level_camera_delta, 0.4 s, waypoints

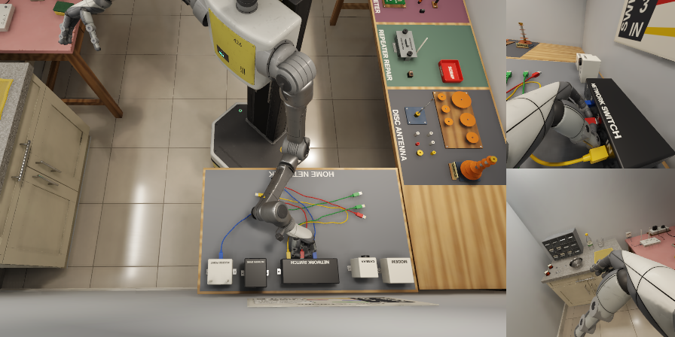R -554 842 726, -16 63 -76, -96 8 27, 104, tips 9 -10 133, 25 112 135, 7 113 135, -11 113 131. L 212 1242 77, 2 74 -67, -100 -2 -5, 3, tips 17 -37 122, 19 -64 123, 7 -48 67, -11 -46 61. Base. Camera 1277, 2 94 33, 100 -2 0

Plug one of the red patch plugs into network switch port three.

R500500500 L500501500500500500508t499507500i500497500m500500500r500500500 B500500500
